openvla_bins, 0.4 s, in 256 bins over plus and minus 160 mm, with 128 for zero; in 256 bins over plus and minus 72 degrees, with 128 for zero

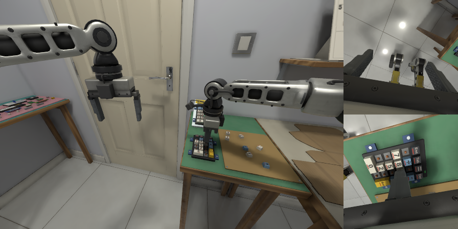R 144 100 472, 0 88 48, 24 -47 85, 0. L -165 7 365, 0 88 48, 100 0 0, 110. Base. Camera 354, 0 -88 -48

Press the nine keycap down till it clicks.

128 135 132 128 128 128 1 128 128 128 128 128 128 255 128 128 128
